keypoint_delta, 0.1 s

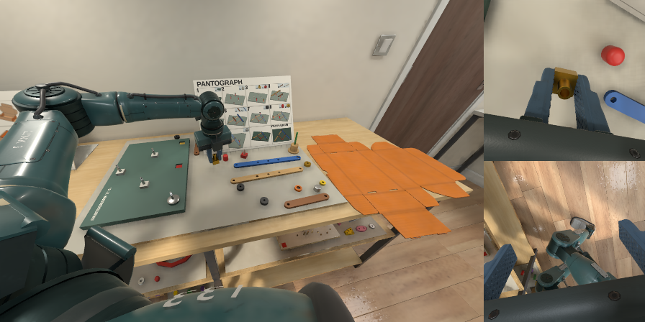R 482 315 -58, 0 100 0, 17 0 -99, 110. L -100 364 471, -7 98 16, 90 -1 44, 23. Base. Camera 427, 0 63 78, 100 0 0

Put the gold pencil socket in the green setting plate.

R500500500 L445499514492500494508500506 B500500500
